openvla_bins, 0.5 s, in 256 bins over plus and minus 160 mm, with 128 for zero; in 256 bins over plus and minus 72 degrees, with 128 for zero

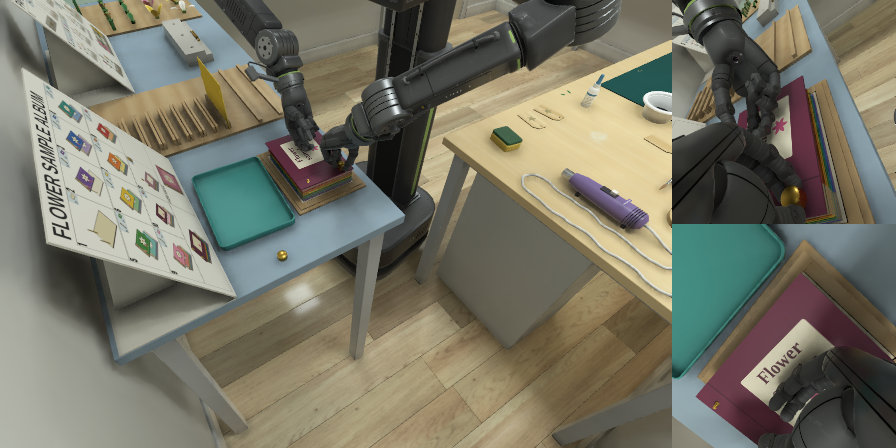R -59 -175 772, 48 79 -37, -12 48 87, 18, tips 13 24 105, 20 55 105, 5 54 105, -8 34 56, -18 33 50. L 12 -125 766, 1 65 76, 81 44 -39, 9, tips 11 -28 104, 20 -50 105, 6 -50 105, -8 -34 48, -18 -34 44. Base. Camera 1368, 1 -64 -77

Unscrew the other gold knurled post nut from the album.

128 128 128 128 128 128 71 128 128 128 128 128 128 127 128 127 128 128 128 128 128 128 128 127 129 129 80 71 0 128 128 128 128 128 128 128 128 128 127 127 127 128 127 127 128 128 128
